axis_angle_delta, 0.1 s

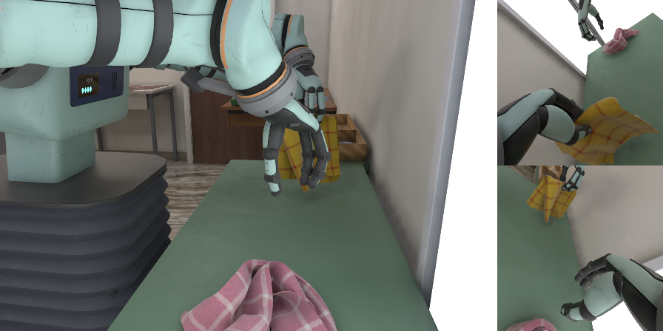R 474 -226 142, -1 0 -100, 70 71 -1, 39, tips 13 14 105, 18 65 105, 4 65 105. L 489 101 158, 1 -1 -100, -58 82 -1, 1, tips 13 -35 103, 18 -48 105, 3 -48 104. Base. Camera 489 -668 297, -15 95 -29, 99 15 -1

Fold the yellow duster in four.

right position: 0.0 0.0 0.0; thumb: 0.0 -0.1 0.0; index: 0.0 0.0 0.0; middle: 0.0 0.1 0.0
left position: 1.6 1.0 0.0; rotation: -0.04 -0.07 1.00 8.3; gripper: 0.0; thumb: 0.1 -0.7 -0.3; index: -0.1 0.6 -0.2; middle: 0.0 0.2 -0.1
base: 0.0 0.0 0.0
